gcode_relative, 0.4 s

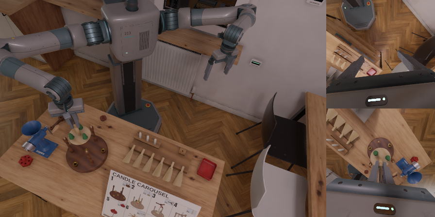R 477 -452 319, -1 0 -100, -17 -98 1, 15. L 499 317 405, 0 0 -100, 0 100 0, 128. Base. Camera 1081 -379 1185, -50 33 -80, 44 89 10

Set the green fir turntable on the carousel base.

T1 G91 G1 X-0.1 Y-0.3 Z-80.1 A-0.1 B0.2 C0.5 S9.7
